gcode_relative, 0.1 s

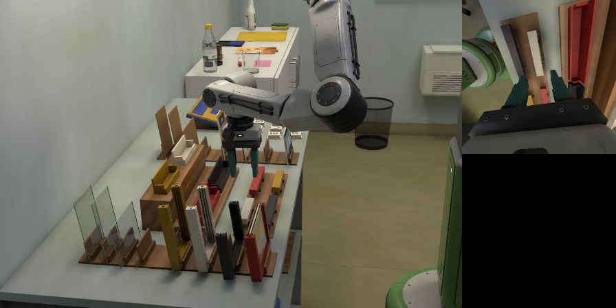R 510 79 124, -5 0 -100, 100 5 -5, 46. Base. Camera 187 1586 778, 21 -91 -37, -98 -22 -3

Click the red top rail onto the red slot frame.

G91 G1 X1.2 Y-23.6 Z-3.9 A-0.3 B-0.6 C0.0 S45.9
